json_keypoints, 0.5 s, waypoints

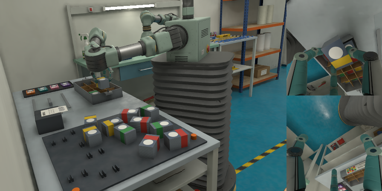R 385 -203 199, 0 0 -100, 10 100 0, 142, tips 0 -82 147, 71 41 147, -71 41 147. L 433 277 135, 0 0 -100, 50 87 0, 60, tips 0 42 147, 30 -20 146, -30 -19 146. Base. Camera -382 1279 478, 46 -82 -34, -88 -47 -8
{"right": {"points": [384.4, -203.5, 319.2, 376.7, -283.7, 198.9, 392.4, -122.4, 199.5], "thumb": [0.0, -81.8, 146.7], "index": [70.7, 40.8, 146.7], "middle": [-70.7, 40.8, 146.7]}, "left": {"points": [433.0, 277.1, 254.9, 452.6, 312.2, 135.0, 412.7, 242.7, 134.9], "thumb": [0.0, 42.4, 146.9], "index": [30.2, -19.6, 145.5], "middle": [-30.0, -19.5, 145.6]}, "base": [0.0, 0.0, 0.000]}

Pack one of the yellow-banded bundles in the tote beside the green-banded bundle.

{"right": {"points": [384.4, -204.3, 319.1, 376.7, -284.5, 198.7, 392.4, -123.1, 199.5]}, "left": {"points": [465.2, 233.1, 231.5, 481.9, 260.6, 111.5, 449.3, 205.1, 111.5], "thumb": [0.0, 29.4, 144.5], "index": [25.2, -14.6, 143.5], "middle": [-25.0, -14.5, 143.6]}, "base": [0.0, 0.1, 0.000]}
